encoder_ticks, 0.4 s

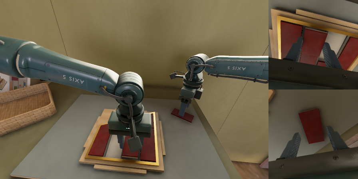R joints 113 40 -116 89 -72 80 -10, 513 -230 57, 0 0 -100, 79 -61 0, 63. L joints 117 16 -108 114 -70 71 85, 340 7 59, 1 0 -100, 11 99 0, 48. Torso joints 268. Base. Camera 119 -1 399, 85 -1 -52, -1 -100 0
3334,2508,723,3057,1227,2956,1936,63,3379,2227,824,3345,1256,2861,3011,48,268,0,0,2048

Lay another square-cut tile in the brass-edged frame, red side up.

3314,2511,718,3064,1212,2934,1942,63,3370,2224,815,3345,1243,2852,3014,40,268,0,0,2048
